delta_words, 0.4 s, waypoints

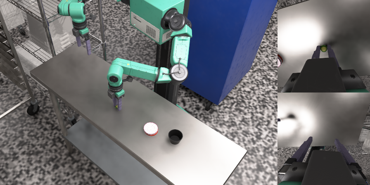R -279 974 1196, 0 100 0, -66 0 75, 80. L -100 1146 944, 0 100 0, -66 0 75, 25. Camera 1164, 1 74 67, 100 -1 0

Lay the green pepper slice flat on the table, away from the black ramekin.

R right 0 tipaway 0 L right 1 up 18 near 1 tipaway 0 close 1
